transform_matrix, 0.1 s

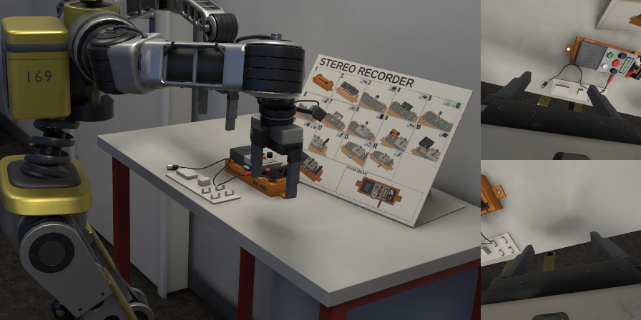R 351 -200 98, 0 0 -100, 21 -98 0, 110. L 341 137 132, -1 6 -100, 24 -97 -6, 110. Base. Camera -181 -1461 615, 32 89 -33, 94 -33 4
right matrix: 0.979 0.206 0.002 0.351 0.206 -0.979 0.003 -0.200 0.003 -0.002 -1.000 0.098; gripper: 0.110
left matrix: 0.970 0.244 -0.012 0.341 0.245 -0.968 0.057 0.137 0.003 -0.059 -0.998 0.132; gripper: 0.110
base: 0.000 0.000 0.000

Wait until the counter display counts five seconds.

right matrix: 0.979 0.206 0.003 0.351 0.206 -0.979 0.002 -0.200 0.003 -0.001 -1.000 0.098
left matrix: 0.970 0.245 -0.007 0.314 0.245 -0.969 0.030 0.172 0.001 -0.031 -1.000 0.143
